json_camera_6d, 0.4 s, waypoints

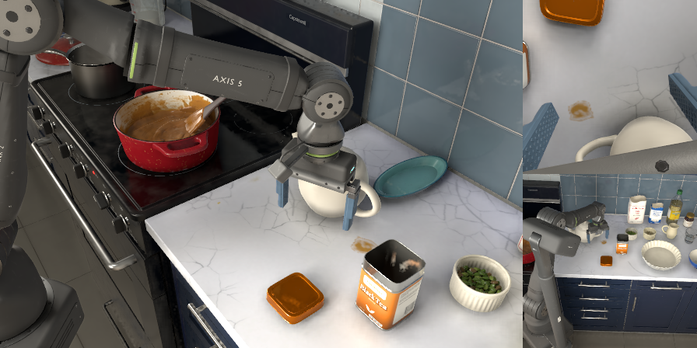R 91 62 845, 1 80 60, -87 -29 40, 110. Camera 675, 0 -80 -60
{"arm": {"position": [0.091, 0.062, 0.845], "rotation": [-0.495, 0.525, -0.692, -0.869, -0.292, 0.400], "gripper": 0.110}}

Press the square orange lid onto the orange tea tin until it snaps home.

{"arm": {"position": [0.056, 0.174, 0.806], "rotation": [-0.807, 0.357, -0.470, -0.590, -0.483, 0.647], "gripper": 0.110}}
